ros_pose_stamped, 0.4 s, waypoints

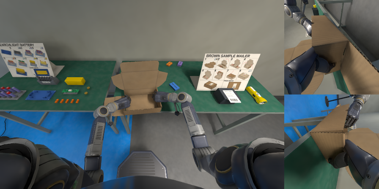R 543 -123 31, 68 6 -73, -9 100 0, 6, tips 13 38 123, 21 59 124, 4 59 124, -12 59 122, -28 59 110. L 511 125 38, 82 5 -57, -6 100 0, 0, tips 15 -41 123, 21 -53 126, 2 -51 125, -12 -51 121, -27 -48 108. Base. Head 0 53. Camera 102 1 647, 61 0 -79, 0 -100 0
right_pose: {position: {x: 0.5431, y: -0.1228, z: 0.0306}, orientation: {x: -0.039, y: 0.929, z: 0.017, w: 0.367}}
right_gripper: {position: 0.0055}
right_thumb: {thumb_x: 0.0127, thumb_y: 0.0382, thumb_z: 0.1231}
right_index: {index_x: 0.0208, index_y: 0.0587, index_z: 0.1242}
right_middle: {middle_x: 0.0040, middle_y: 0.0588, middle_z: 0.1244}
right_ring: {ring_x: -0.0121, ring_y: 0.0591, ring_z: 0.1217}
right_little: {little_x: -0.0284, little_y: 0.0586, little_z: 0.1095}
left_pose: {position: {x: 0.5112, y: 0.1246, z: 0.0379}, orientation: {x: -0.029, y: 0.884, z: 0.014, w: 0.466}}
left_gripper: {position: 0.0000}
left_thumb: {thumb_x: 0.0154, thumb_y: -0.0407, thumb_z: 0.1234}
left_index: {index_x: 0.0208, index_y: -0.0525, index_z: 0.1258}
left_middle: {middle_x: 0.0022, middle_y: -0.0514, middle_z: 0.1245}
left_ring: {ring_x: -0.0124, ring_y: -0.0508, ring_z: 0.1213}
left_little: {little_x: -0.0273, little_y: -0.0476, little_z: 0.1081}
base: {forward: 0.0000, left: 0.0000, turn_left: 0.000}
head: {pan: -0.002, tilt: 0.918}

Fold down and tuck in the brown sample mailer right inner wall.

right_pose: {position: {x: 0.5460, y: -0.1230, z: 0.0132}, orientation: {x: -0.043, y: 0.927, z: 0.016, w: 0.373}}
right_gripper: {position: 0.0001}
right_thumb: {thumb_x: 0.0157, thumb_y: 0.0437, thumb_z: 0.1215}
right_index: {index_x: 0.0209, index_y: 0.0587, index_z: 0.1233}
right_middle: {middle_x: 0.0043, middle_y: 0.0577, middle_z: 0.1246}
right_ring: {ring_x: -0.0122, ring_y: 0.0573, ring_z: 0.1211}
right_little: {little_x: -0.0277, little_y: 0.0576, little_z: 0.1093}
left_pose: {position: {x: 0.5105, y: 0.1244, z: 0.0312}, orientation: {x: -0.026, y: 0.886, z: 0.013, w: 0.463}}
left_thumb: {thumb_x: 0.0214, thumb_y: -0.0737, thumb_z: 0.1054}
left_index: {index_x: 0.0187, index_y: -0.0268, index_z: 0.1119}
left_middle: {middle_x: 0.0045, middle_y: -0.0415, middle_z: 0.1186}
left_ring: {ring_x: -0.0116, ring_y: -0.0477, ring_z: 0.1198}
left_little: {little_x: -0.0272, little_y: -0.0476, little_z: 0.1081}
base: {forward: 0.0000, left: -0.0001, turn_left: 0.000}
head: {pan: -0.004, tilt: 0.918}
